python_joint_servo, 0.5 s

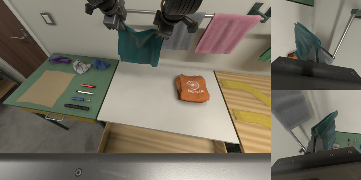R joints 130 17 -108 110 -70 -9 105, 603 -107 1326, 68 5 -73, -72 24 -65, 5. L joints 125 16 -108 93 -58 -2 62, 657 59 1327, 60 -24 -76, 72 -24 65, 5. Torso joints 871. Base. Head 0 54. Camera 123 1 1556, 58 0 -81, 0 -100 0
right.servo_j([2.268, 0.300, -1.887, 1.916, -1.222, -0.157, 1.832])
right.gripper.move(0.005)
left.servo_j([2.176, 0.278, -1.879, 1.628, -1.012, -0.026, 1.084])
left.gripper.move(0.005)
torso.move(0.871)
base.move(0.000, 0.000, 0.000)
head.move(-0.001, 0.950)

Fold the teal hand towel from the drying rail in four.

right.servo_j([2.155, 0.367, -1.919, 1.980, -1.192, -0.238, 1.878])
right.gripper.move(0.000)
left.servo_j([2.066, 0.217, -1.897, 1.602, -0.977, -0.061, 1.048])
left.gripper.move(0.000)
torso.move(0.872)
